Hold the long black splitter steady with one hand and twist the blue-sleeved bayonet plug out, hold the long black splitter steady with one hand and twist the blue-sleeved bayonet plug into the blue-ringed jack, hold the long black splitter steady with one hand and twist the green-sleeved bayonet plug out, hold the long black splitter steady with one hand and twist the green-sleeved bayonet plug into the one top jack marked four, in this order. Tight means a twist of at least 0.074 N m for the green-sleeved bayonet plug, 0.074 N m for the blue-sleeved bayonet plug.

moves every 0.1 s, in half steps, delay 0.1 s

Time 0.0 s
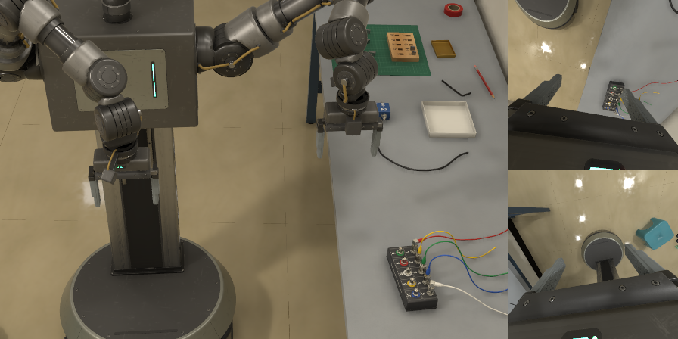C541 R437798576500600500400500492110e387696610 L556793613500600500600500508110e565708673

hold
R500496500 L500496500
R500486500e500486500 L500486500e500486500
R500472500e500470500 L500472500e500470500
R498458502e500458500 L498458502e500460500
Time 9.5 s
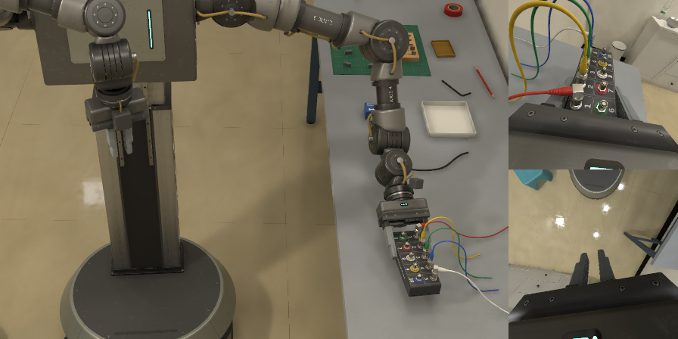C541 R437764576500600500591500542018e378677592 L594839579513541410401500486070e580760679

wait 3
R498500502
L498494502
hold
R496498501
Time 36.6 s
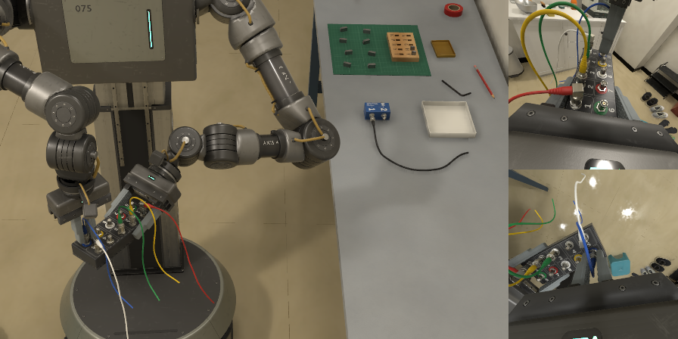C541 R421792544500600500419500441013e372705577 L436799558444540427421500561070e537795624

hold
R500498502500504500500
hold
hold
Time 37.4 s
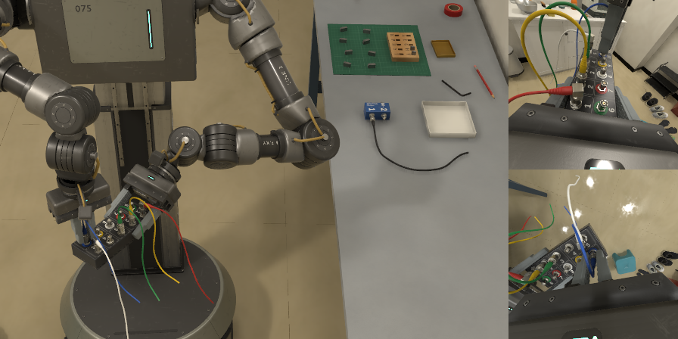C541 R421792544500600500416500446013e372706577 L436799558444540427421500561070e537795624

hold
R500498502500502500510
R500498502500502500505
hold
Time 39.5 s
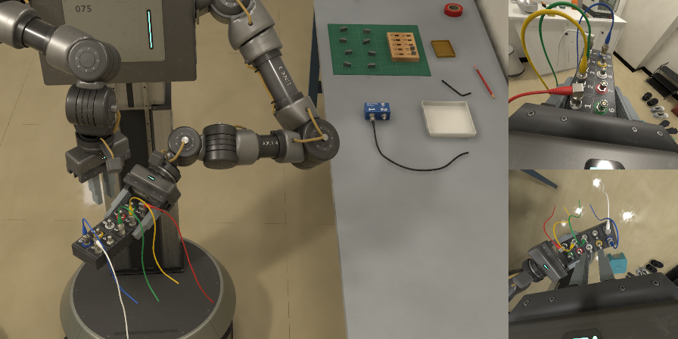C541 R435770550500600500430500429018e384689586 L436799558444540427421500561070e537795624

R518522510500484500500
R505540503500484500500
R500554500500486500500e500524488
R500562500
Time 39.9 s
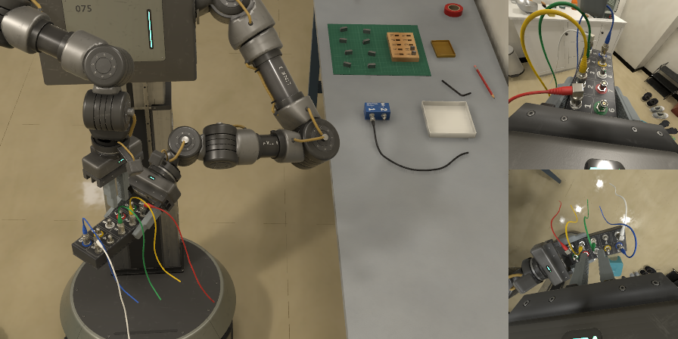C541 R438778551500600500438500421018e386693585 L436799558444540427421500561070e537795624

R500560502
R500550502
R500540502
R498528502
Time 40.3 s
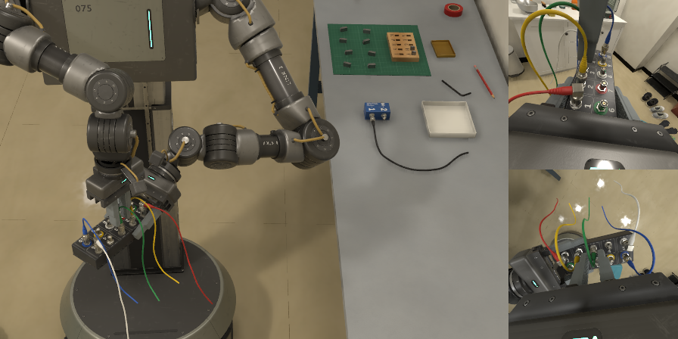C541 R438789552500600500439500421018e386700582 L436799558444540427421500561070e537795624

R498518502
R500510502
R502506500
R500502500
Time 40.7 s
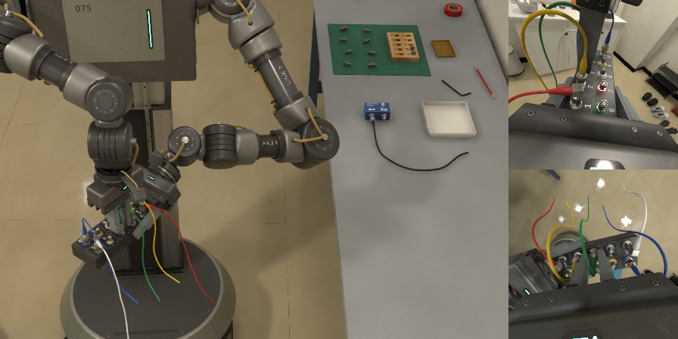C541 R438792551500600500439500421018e386702581 L436799558444540427421500561070e537795624

hold
hold
hold
R500498502500500500482
R498498500
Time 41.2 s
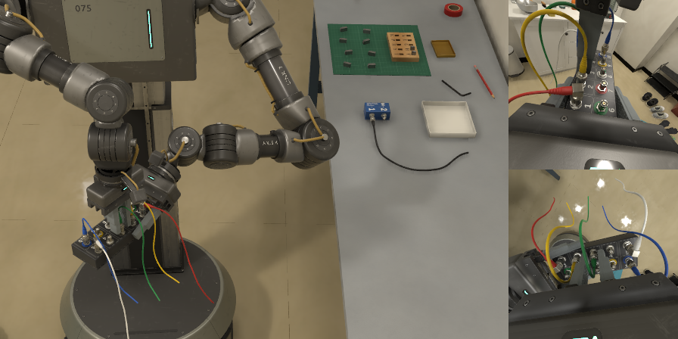C541 R438792551500600500439500421018e386702581 L436799558444540427421500561070e537795624

hold
R500500502500496500500
R500500502500482500500
R500498502500462500500
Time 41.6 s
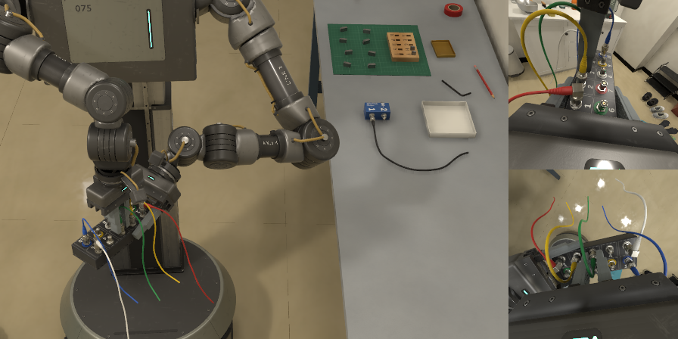C541 R437792551500600500443500418013e386702581 L436799558444540427420500561070e537795624

R500498502500436500500
R500498502500412500500
R500498502500396500500
R500498502500390500500
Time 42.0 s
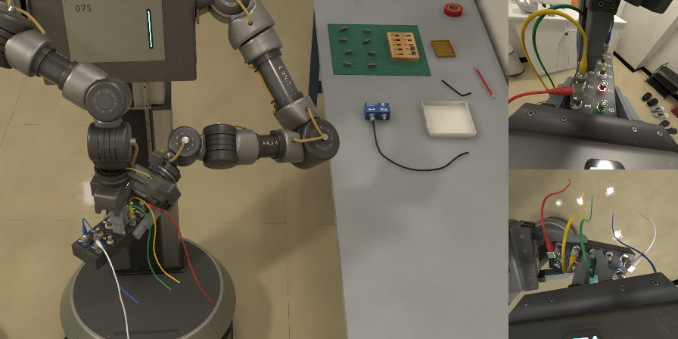C541 R437792551500600500499500400013e387698583 L436799558444540427421500561070e537795624

R500498502500390500500
R500498502500390500500e505496503
R500498502500396500500e498502500
R500500502500406500500e500502500
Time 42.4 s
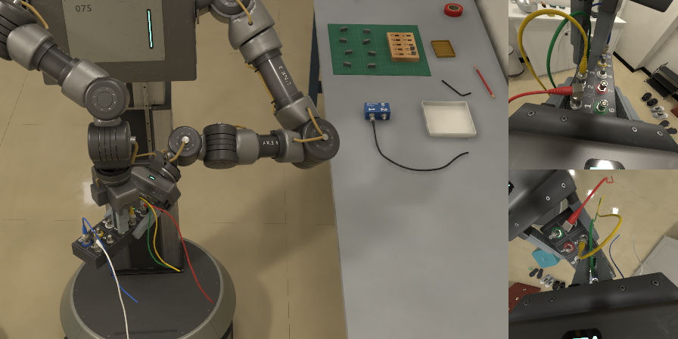C541 R438792551500600500571500429013e388696584 L436799558444540427421500561070e537795624

R498500502500428502500
R500498502500452502500e502500500
R500496502
R500494502500496500500
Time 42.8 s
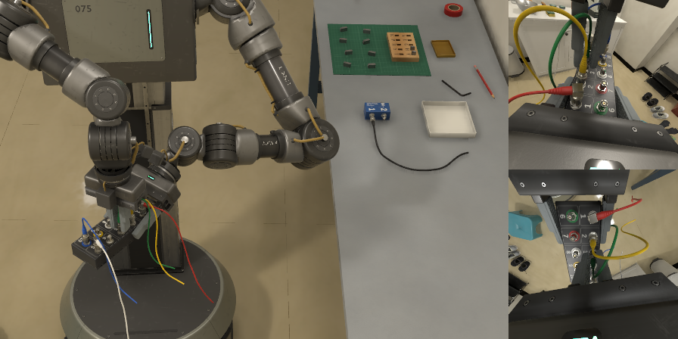C541 R438791551500600500592500460013e388696584 L436799558444540427420500561070e537795624

R498492502e495504497
R500490502500502500500e496504497
R500492502e498500500
Re500494502
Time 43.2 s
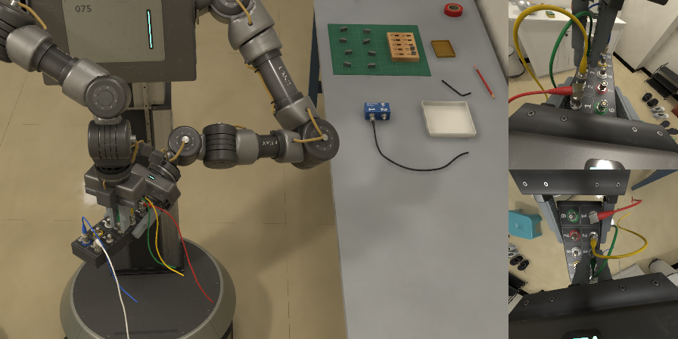C541 R437790551500600500591500459013e387697583 L436799558444540427421500561070e537795624

hold
hold
hold
hold
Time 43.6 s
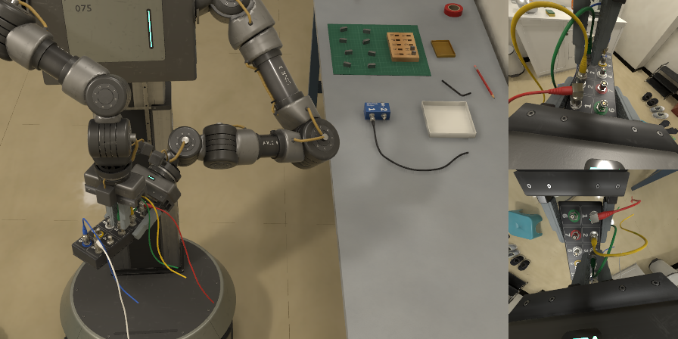C541 R437790551500600500591500459013e387696583 L436799558444540427421500561070e537795624

hold
hold
hold
hold
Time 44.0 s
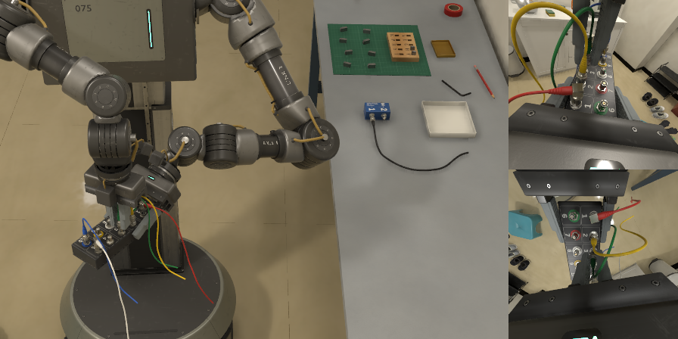C541 R437790551500600500591500459013e387696583 L436799558444540427421500561070e537795624

hold
hold
hold
hold
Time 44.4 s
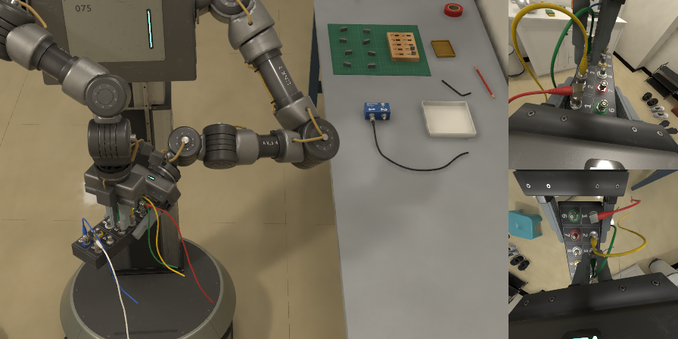C541 R437790551500600500591500459013e387696583 L436799558444540427421500561070e537795624

hold
hold
hold
R500494502
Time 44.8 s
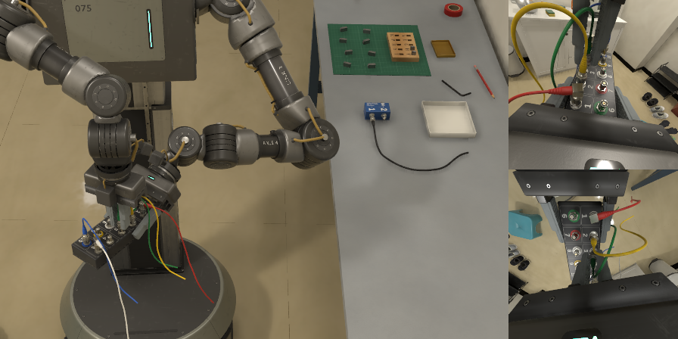C541 R437790551500600500591500459013e387696583 L436799558444540427421500561070e537795624

R498490500500502500500
R495490495500512500500
R490492488500524500500
R484494478500530500500
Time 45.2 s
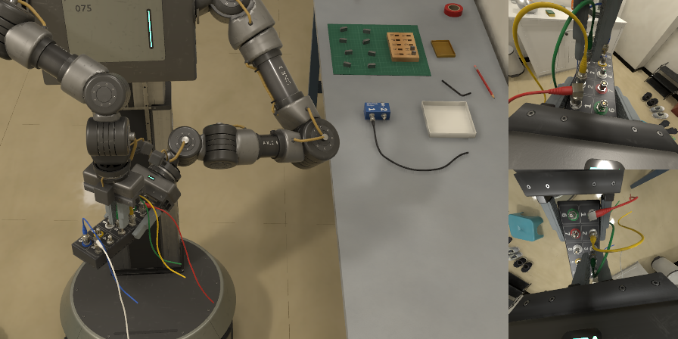C541 R436788550500600500587500451013e387696583 L436799558444540427421500561070e537795624

R477498473500530500500
R480500476500530500500
R487500485500528500500
R495500495500516500500
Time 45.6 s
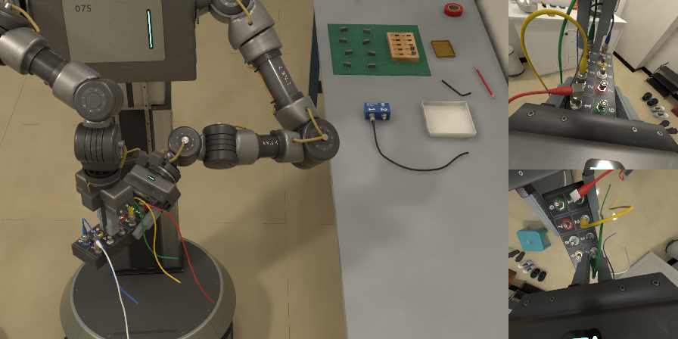C541 R433788545500600500575500433013e385698582 L436799558444540427421500561070e537795624

R498502500
R500502502
R500502502
hold
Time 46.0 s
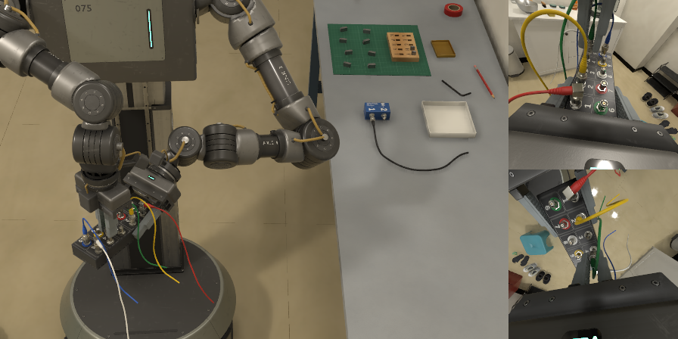C541 R433789545500600500573500432013e385699582 L436799558444540427421500561070e537795624

hold
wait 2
R500502500
R500504498
R502506500
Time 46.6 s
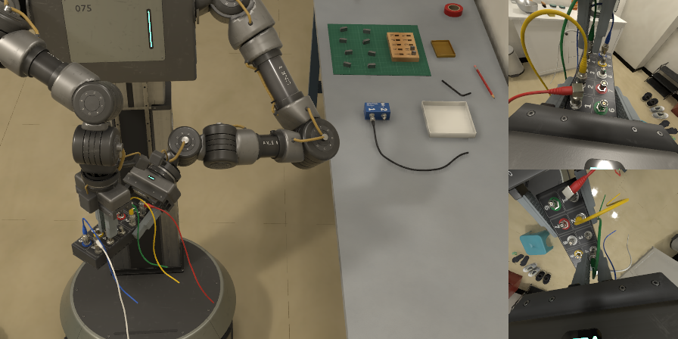C541 R432789545500600500573500432013e385699581 L436799558444540427421500561070e537795624

R502508500
R500510502
R500508502
R500506500
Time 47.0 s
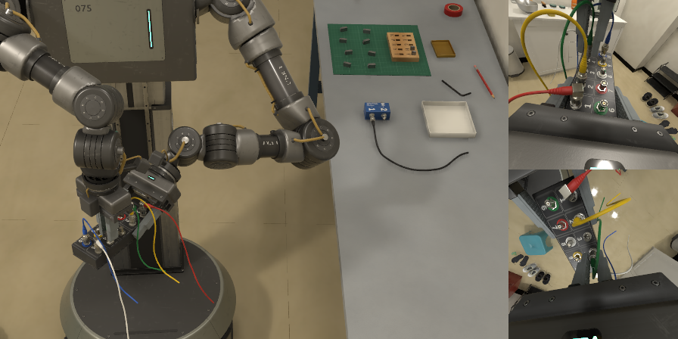C541 R433791545500600500573500432013e385701581 L436799558444540427421500561070e537795624

R500506500500504500500
hold
R500504502500504500500
hold
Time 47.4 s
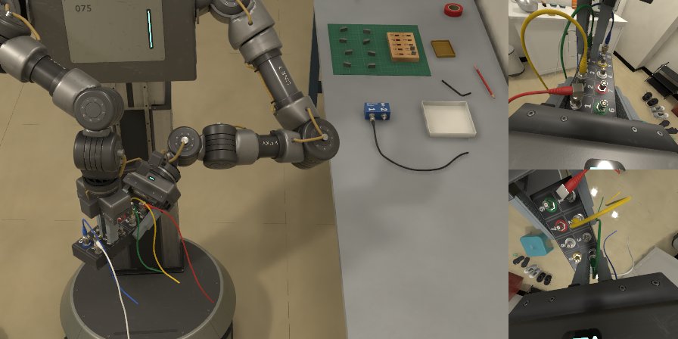C541 R433792545500600500572501430013e385701581 L436799558445541427420500561070e537795624

hold
hold
hold
hold
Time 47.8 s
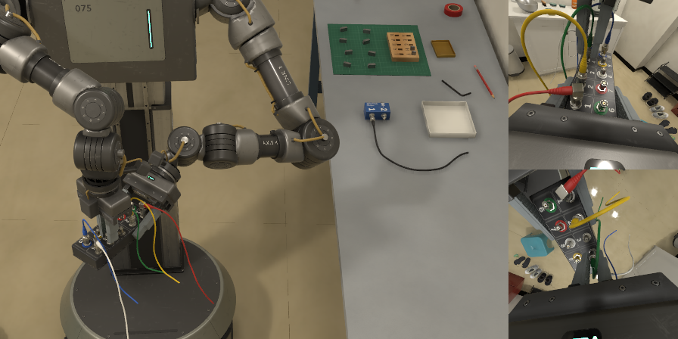C541 R433792545500600500571501430013e385701581 L436799558445541427420500561070e537794624

hold
R500500502498514500500
R500500502498532500500
R500502502500558500500
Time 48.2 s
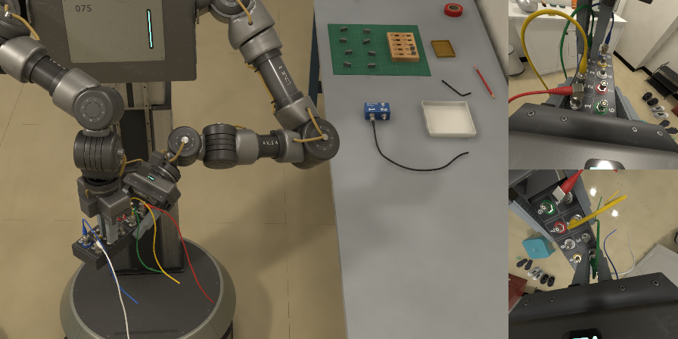C541 R433792545500600500563500423013e384702580 L436799558445540427421500561070e537795624

R500502500500582500500
R500500500500600500500e493520493
R500500500498608500500e495514495
R500500500498612500500e495510497
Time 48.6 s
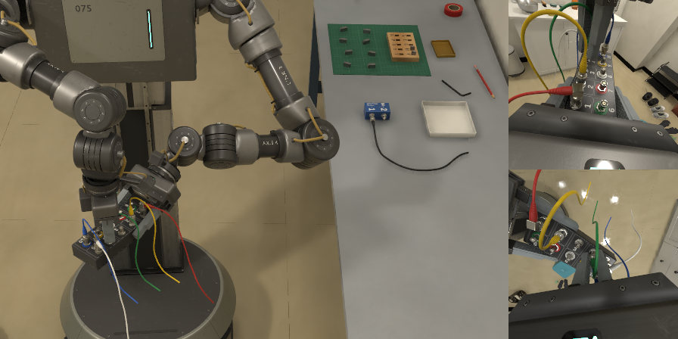C541 R433792545499600500500500400013e384706579 L436799558445540427420500561070e537795624

R500500502500612498500e496504497
R500500502500606498500e494498499
R500500500498596500500e498498500
R500500500500580500500
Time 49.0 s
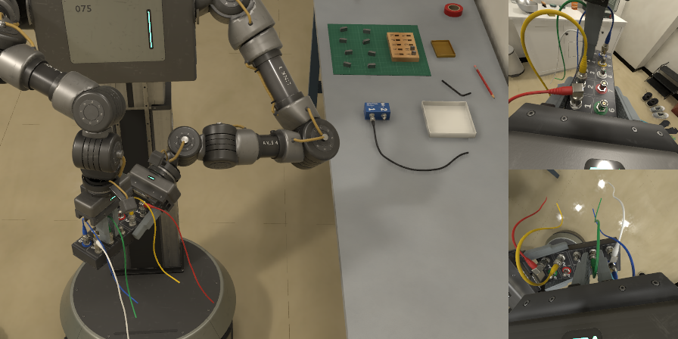C541 R433792545500600500431500428013e383706579 L436799558444540427421500561070e537795624

R500498500500564500500e498502500
R500498500500548500500
R500498500498534500500e504496501
R500500502500524500500
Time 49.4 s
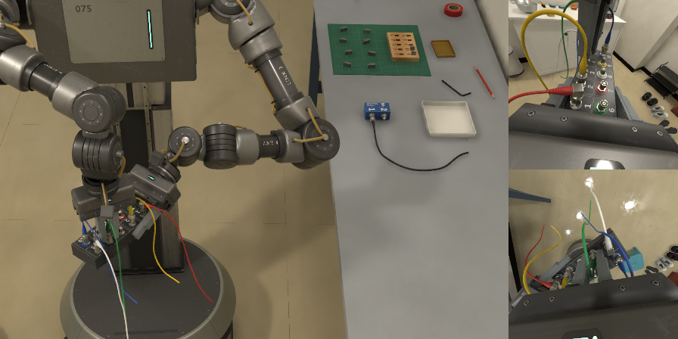C541 R433792545500600500409500458013e383706579 L436799558444540427421500561070e537795624

R500498502500516500500
R500500502500510500500
hold
hold
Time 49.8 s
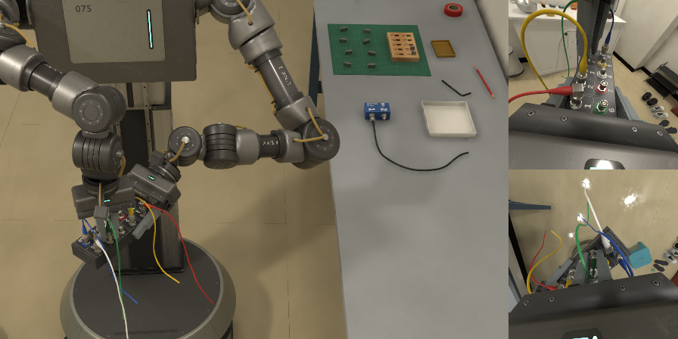C541 R433792545500600500406500465013e383707579 L436799558444540427421500561070e537795624

hold
R500498502500500500510
R500498502500500500504
hold
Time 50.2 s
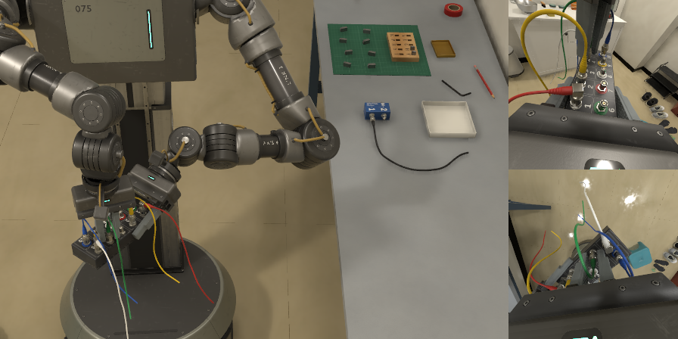C541 R433792545500600500406500465018e383707579 L436799558444540427421500561070e537795624

hold
hold
hold
hold
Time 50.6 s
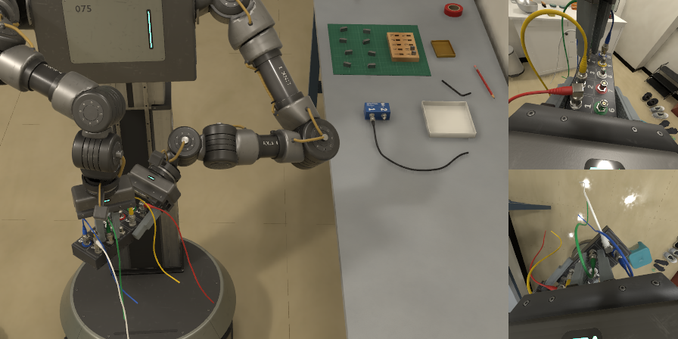C541 R433792545500600500406500465017e383707579 L436799558444540427421500561070e537795624

R500492500
R500480500
R500462502
R500446502
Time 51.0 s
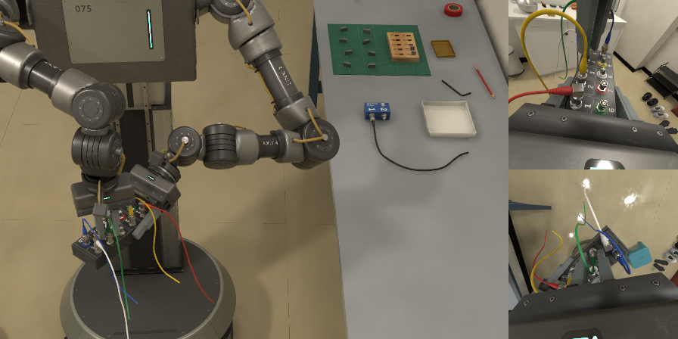C541 R433788545500600500406500465017e383704579 L436799558444540427421500561070e537795624

R500434502e506446522
R500430502e509440526
R500426502
R500428502e509450526 L502496500
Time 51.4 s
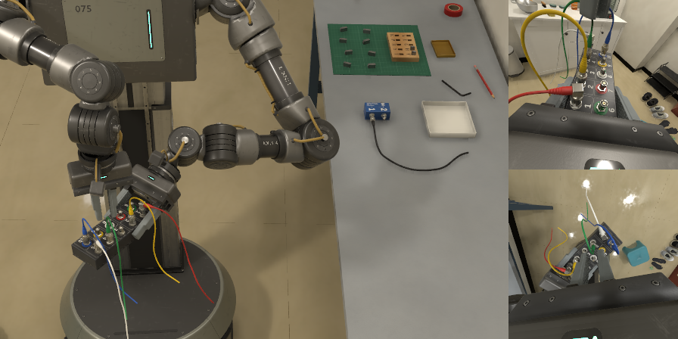C541 R433773545500600500406500465017e385693584 L436799558444540427421500561070e537795624

R491432504e500446529 L507496495
R480440508 L514496491498498502500
R464456515 L526496483498496502500
R453472519 L540496475498492500500
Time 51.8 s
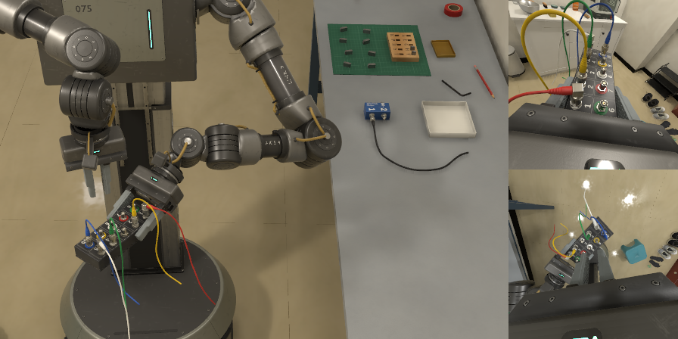C541 R429761546500600500406500465017e381684588 L439799556445540426420500560070e539794624

R447486522 L556494464498490500500
R449496520 L570496459498490500500
R460500516 L584496456500488502500
R475500513 L593494455500486502500e550464516
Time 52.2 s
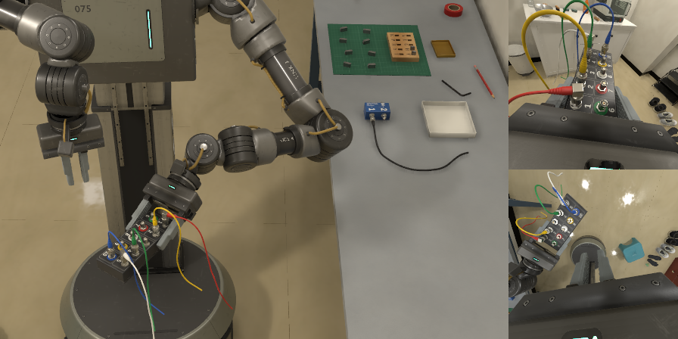C541 R418760550500600500406500465017e369681588 L453799547451540422415500553070e547789627

L598494459498486500500e549464520
R497498504 L599494463498486500500
L602494468498486502500
L604494472498486502500
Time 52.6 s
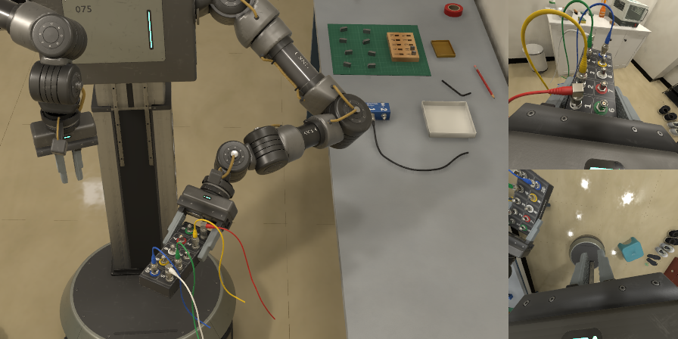C541 R417759551500600500406500465017e367681588 L474798539459540418411500545070e557782632

R500500502 L607494477498486500500
L606496483498486500500
L609496485498486500500
L610496490498486500500
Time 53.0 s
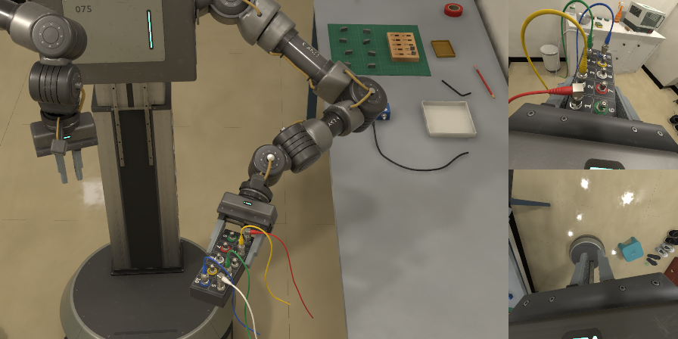C541 R417760551500600500406500465017e367681588 L497798534467539414407500536070e566775640

L613494496498486500500
L614496503498486500500
L615496507498486500500
L614496511498486500500
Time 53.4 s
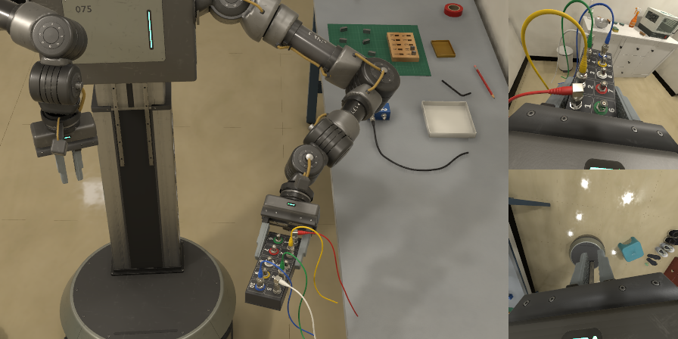C541 R417760551500600500406500465017e367681588 L522798534476539411403500526070e573768650

L615496517498486500500
L614496523498486500500
L616496530498486500500
L616496534498486500500
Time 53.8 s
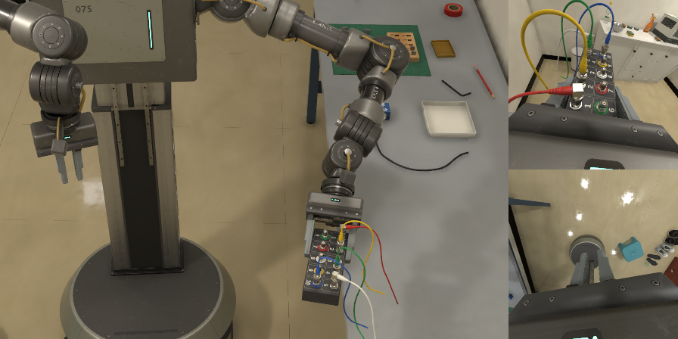C541 R417760551500600500406500465017e367681588 L546798539485539409401500516070e579760660

L614496539498486500500
L613496545498486500500
L610496551498486500500
L609496555498486500500
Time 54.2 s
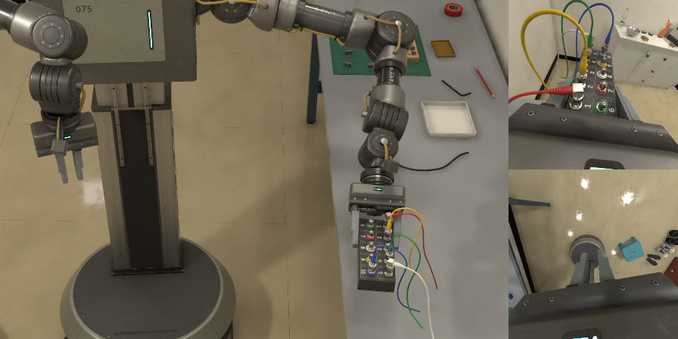C541 R417760551500600500406500465017e367681588 L571798548494538408400500507070e583749671

L608496563498486500500
L605496566498488500500
L604496572498488500500
L599496575500486500500
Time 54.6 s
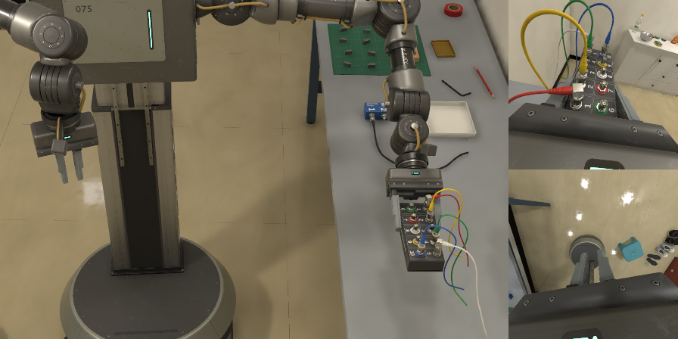C541 R417760551500600500406500465017e367681588 L594798562502538407400500498070e584736678

L590496577500486498500
L579498573498488498500
L565506562498490500500
L549518549498492500500
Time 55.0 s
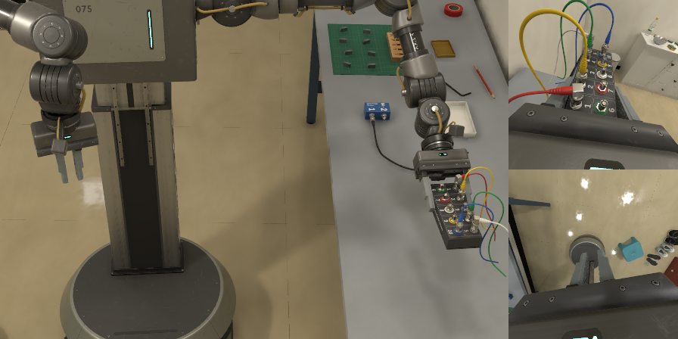C541 R417760551500600500406500465017e367681588 L611798577510538408401500489070e584727681

L532542535498494500500
L516564522
L500582508
L488590500
